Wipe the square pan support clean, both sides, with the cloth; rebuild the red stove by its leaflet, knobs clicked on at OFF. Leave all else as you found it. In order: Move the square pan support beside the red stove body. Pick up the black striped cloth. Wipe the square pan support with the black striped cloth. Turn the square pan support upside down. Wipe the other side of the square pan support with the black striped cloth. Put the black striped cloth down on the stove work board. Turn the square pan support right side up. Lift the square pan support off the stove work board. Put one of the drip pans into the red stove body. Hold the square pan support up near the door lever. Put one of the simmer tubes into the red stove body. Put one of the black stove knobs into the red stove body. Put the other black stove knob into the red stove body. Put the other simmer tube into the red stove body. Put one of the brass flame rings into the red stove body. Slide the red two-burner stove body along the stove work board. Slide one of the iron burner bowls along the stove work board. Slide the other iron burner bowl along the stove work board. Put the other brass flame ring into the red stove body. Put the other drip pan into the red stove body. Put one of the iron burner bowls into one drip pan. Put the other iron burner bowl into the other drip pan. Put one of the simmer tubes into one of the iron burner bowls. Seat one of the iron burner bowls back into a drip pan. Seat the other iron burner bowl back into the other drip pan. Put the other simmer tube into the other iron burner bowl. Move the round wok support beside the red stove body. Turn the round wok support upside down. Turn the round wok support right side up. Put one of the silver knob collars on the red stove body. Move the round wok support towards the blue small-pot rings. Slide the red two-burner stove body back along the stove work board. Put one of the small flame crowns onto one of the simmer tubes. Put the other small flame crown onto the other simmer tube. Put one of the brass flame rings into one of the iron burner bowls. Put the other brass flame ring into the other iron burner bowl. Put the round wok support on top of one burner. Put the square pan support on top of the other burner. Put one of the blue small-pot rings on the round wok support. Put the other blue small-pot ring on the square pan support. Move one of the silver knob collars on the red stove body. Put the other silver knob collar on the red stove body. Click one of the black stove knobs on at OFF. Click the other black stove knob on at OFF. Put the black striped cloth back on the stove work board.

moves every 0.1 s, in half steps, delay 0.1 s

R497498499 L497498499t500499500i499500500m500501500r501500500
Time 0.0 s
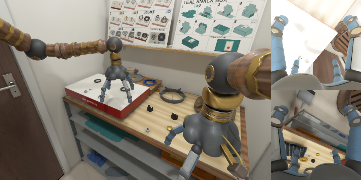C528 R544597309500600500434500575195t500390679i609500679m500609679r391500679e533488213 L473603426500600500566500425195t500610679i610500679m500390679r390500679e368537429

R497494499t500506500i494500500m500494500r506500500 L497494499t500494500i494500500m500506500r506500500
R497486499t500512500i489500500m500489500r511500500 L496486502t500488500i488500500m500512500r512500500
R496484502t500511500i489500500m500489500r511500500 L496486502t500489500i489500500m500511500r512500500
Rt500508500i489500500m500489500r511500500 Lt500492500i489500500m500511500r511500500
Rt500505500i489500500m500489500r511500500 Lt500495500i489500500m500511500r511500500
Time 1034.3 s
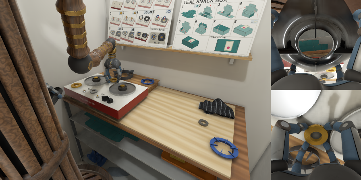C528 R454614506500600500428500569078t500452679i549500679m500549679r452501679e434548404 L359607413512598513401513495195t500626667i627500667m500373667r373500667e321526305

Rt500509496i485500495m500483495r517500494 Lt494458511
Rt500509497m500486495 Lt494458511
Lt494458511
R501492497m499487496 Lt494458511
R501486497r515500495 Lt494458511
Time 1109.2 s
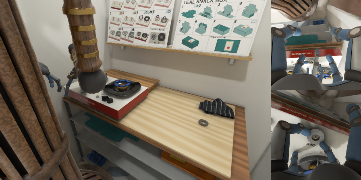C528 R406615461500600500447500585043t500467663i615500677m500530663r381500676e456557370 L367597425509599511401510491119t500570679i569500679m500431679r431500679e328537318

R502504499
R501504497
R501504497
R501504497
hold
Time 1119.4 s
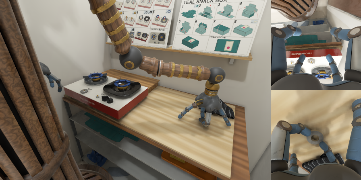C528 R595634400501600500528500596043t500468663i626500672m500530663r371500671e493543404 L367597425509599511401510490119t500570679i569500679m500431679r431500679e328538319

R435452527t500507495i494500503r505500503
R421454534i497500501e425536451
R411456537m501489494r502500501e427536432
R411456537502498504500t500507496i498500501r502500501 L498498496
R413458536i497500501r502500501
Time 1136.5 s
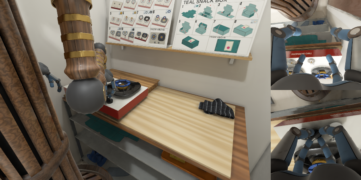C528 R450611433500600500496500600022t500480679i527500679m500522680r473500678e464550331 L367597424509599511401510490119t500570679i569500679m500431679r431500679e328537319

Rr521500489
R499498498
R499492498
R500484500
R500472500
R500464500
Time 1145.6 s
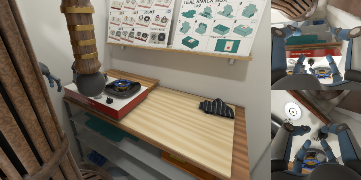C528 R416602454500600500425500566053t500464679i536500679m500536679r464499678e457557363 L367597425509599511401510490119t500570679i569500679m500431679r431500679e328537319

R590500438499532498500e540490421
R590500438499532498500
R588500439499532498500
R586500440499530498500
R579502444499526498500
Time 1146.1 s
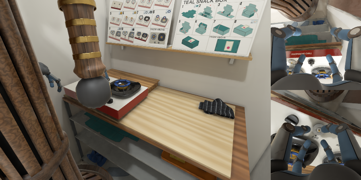C528 R441602438500600500448500585053t500464679i536500679m500536679r464499678e466553341 L367597424509599511401510490119t500570679i569500679m500431679r431500679e328537319

R571506450500520500500
R559506461500512500500
R544508471499506498500
R527506482499504498500
R514504488
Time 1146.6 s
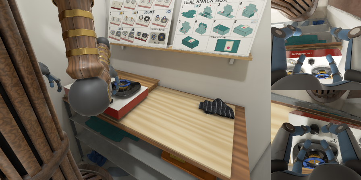C528 R457603427500600500460500592053t500464679i536500679m500536678r464499678e469548325 L367597424509599511401510490119t500570679i569500679m500431679r431500679e328537319

hold
R502500499
hold
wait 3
R498500501
R496500502
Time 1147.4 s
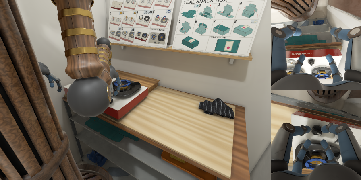C528 R458604426500600500461500592053t500464679i536500679m500536679r464499678e469547323 L367597424509599511401510490119t500570679i569500679m500431679r431500679e328537319

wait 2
R499500498
hold
R500500500500494500500
R500502500500486500500
R498504501500476500500
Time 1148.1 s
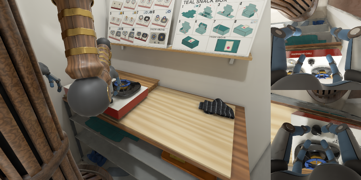C528 R458604426500600500459500591053t500464679i536500679m500536679r464499678e469547324 L367597424509599511401510490119t500570679i569500679m500431679r431500679e328537319

R498508501500466500500
R497508499500464500500
R499506498500470500500
R500506500500482500500
R500508500
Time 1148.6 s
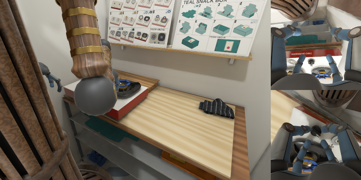C528 R458606426500600500436500577053t500464679i536500679m500536679r464499678e473547324 L367597424509599511401510490119t500570679i569500679m500431679r431500679e328537319

R499512498
R499518498
R498520501
R498516501
R499508498t500505500i495500500m500496500r504501500
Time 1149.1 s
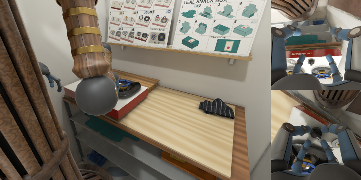C528 R458610426500600500433500575053t500464679i536500679m500536679r464499678e474547324 L367597424509599511401510490119t500570679i569500679m500431679r431500679e328537319

R499502498
Rt500505500i495500500m500496500
Rt500505500i495500500m500496500r504500500
Rt500505500i495500500m500496500r504500500
Rt500505500i495500500m500496500
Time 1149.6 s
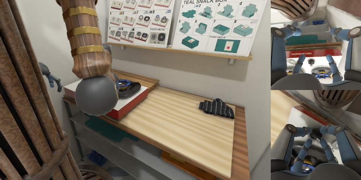C528 R458611426500600500433500575042t500470679i530500679m500532679r468500678e474547324 L367597424509599511401510490119t500570679i569500679m500431679r431500679e328537319

Rt500502500i494500500m500495500r504500500
Rt500499500i494500500m499500500r504500501
Ri494500500r504500501
Rt500500499i494500499m500501499r505500500
Ri494500499r506500499
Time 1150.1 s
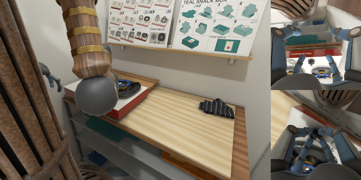C528 R458611426500600500434500575039t500472679i522500679m500530679r474500679e474547324 L367597424509599511401510490119t500570679i569500679m500431679r431500679e328537319

Ri499500500r503500500
Rt500506497i491500495m500491496r509500495
Rt500511495i483500490m500484493r517500491
Rt500511495m500484493
Rr517500491
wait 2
R500496500
R500490500
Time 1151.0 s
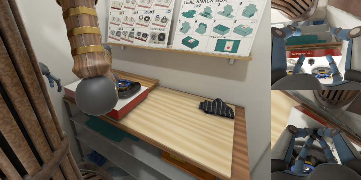C528 R458611426500600500433500575035t500474678i520500680m500528678r475500680e474547324 L367597424509599511401510490119t500570679i569500679m500431679r431500679e328537319

R498480501
R498468501
R499468498
R499476498
R497486499500502500500
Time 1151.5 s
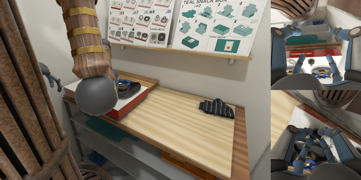C528 R458604426500600500434500575035t500474678i520500680m500528678r475500680e473547324 L367597424509599511401510490119t500570679i569500679m500431679r431500679e328537319

R495492503500508500500
R488498508500516500500
R481500512500526500500
R476500515500538500500t500510495i482500490m500484493r518500490
R471498517500546500500t500512494i480500488m500482492r520500489
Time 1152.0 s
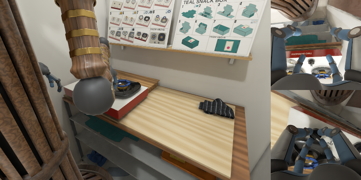C528 R455603428500600500446500584035t500474678i520500680m500528678r475500680e471548326 L367597424509599511401510490119t500570679i569500679m500431679r431500679e328537319

R470498520500550500500t500513493i477500486m500480490r522500487
R470500520500552500500t500514493i476500486m500479490r523500487
R469500518500554500500
R470498520500554500500e481510525
R470498520500552500500
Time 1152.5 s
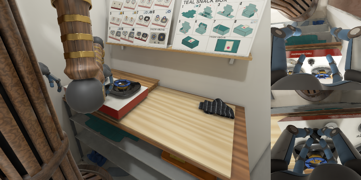C528 R447603433500600500492500600034t500474678i520500680m500528678r475500680e463551332 L367597424509599511401510490119t500570679i569500679m500431679r431500679e328537319

R470500520500552500500
R469498518501552502500
R469498518501552502500
R472500516500546500500
R478502514500536500500
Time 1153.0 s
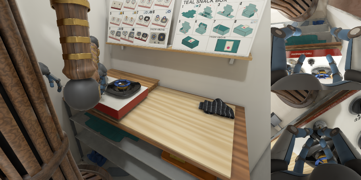C528 R439603439500600500540500591034t500474678i520500680m500528678r475500680e458553338 L367597424509599511401510490119t500570679i569500679m500431679r431500679e328537319

R483502511501526502500
R489504505501516502500
R494504501500508500500
Rt500512494i480500488m500483491r520500488
Rt500509496i483500490m500486493r517500491
